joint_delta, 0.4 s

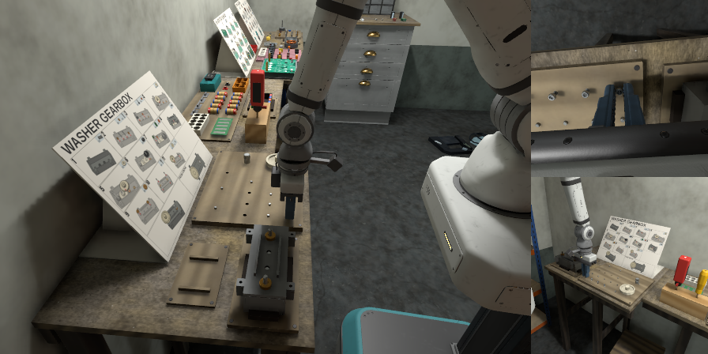R joints 0 37 128 -1 15 -4, 466 1 21, 0 0 -100, -8 100 0, 10. Torso joints 541. Base. Camera 429 581 517, 13 -81 -57, -99 -17 1

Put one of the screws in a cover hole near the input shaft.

R500486503500510500495 B500500500
